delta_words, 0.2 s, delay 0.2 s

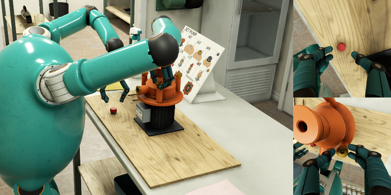R 69 578 1402, 1 98 19, 65 13 -75, 30, tips 0 -26 146, 12 22 146, -12 22 146. L -113 729 1570, -1 100 1, 100 1 -1, 46, tips 0 32 145, 12 -31 147, -12 -31 147. Base. Camera 813, 2 42 91, 100 -4 0

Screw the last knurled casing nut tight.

R left 1 near 1 tipnear 1 ccw 49 tipright 9 open 4t500499499i500503501m500502501 L right 0 open 1t500500500i500499500m500500500
